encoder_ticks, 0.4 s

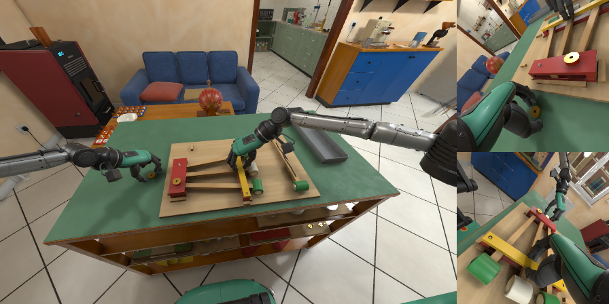R joints 92 51 -99 94 121 -53 -63, 491 -114 55, 0 6 -100, -1 100 6, 18, tips 14 30 124, 24 63 125, 7 63 125, -10 43 56, -22 42 51. L joints 107 62 -125 102 98 -24 -12, 524 217 19, 3 -3 -100, -71 70 -4, 36, tips 15 -21 124, 24 -72 125, 6 -72 125, -10 -40 66, -21 -39 59. Torso joints 231. Base. Head -8 37. Camera 146 -12 485, 70 -11 -71, -14 -99 2
3092,2624,926,3113,3426,1449,1335,18,14,30,124,24,63,125,7,63,125,-10,43,56,-22,42,51,3267,2757,631,3211,3158,1773,1908,36,15,-21,124,24,-72,125,6,-72,125,-10,-40,66,-21,-39,59,231,0,0,2048,1956,2469

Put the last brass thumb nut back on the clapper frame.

3090,2623,926,3111,3427,1449,1331,3,15,39,122,23,58,124,7,61,124,-10,44,56,-21,41,51,3263,2755,631,3208,3156,1777,1907,24,15,-29,124,24,-64,125,6,-64,125,-10,-40,66,-21,-39,59,231,0,0,2048,1955,2469
